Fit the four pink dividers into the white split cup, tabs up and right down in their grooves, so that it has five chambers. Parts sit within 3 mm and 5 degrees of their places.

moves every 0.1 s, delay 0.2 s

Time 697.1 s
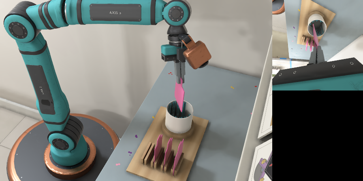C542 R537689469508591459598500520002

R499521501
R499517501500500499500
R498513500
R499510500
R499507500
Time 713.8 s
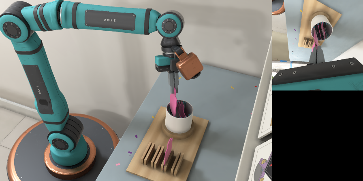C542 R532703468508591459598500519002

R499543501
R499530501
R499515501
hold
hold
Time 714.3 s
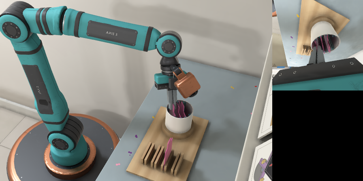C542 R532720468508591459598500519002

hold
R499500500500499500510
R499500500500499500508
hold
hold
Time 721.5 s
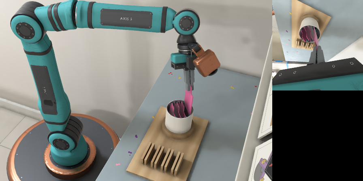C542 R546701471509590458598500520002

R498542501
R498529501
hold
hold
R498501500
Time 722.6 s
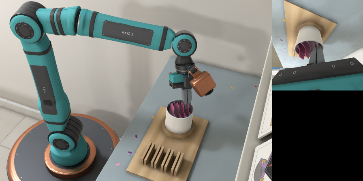C542 R546720471509590458598500520002

hold
R498490500
R498475500
R498458501
R498447501
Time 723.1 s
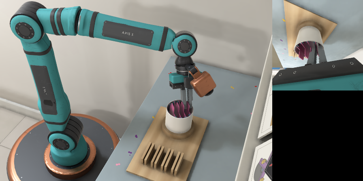C542 R546719471509590458598500520009

R494443502
R487443504
R478446507500500500540
R469450510500500500540
R463458511500500500540
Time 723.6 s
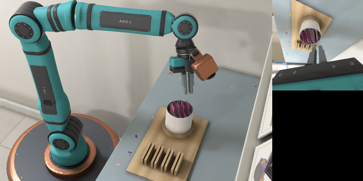C542 R544698471509590458598500520009

R462467512500501500540
R468478510500501500529
R480488506
R491495503
hold
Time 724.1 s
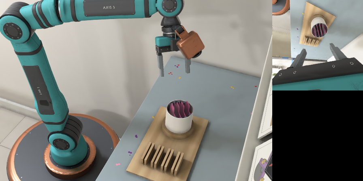C542 R530683476509590458598499520080

hold
hold
hold
hold
hold
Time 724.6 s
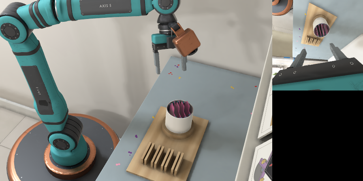C542 R529683476509590458598499520080

hold
hold
hold
hold
hold
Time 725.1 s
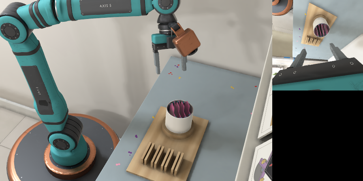C542 R529683476509590458598499520080

done
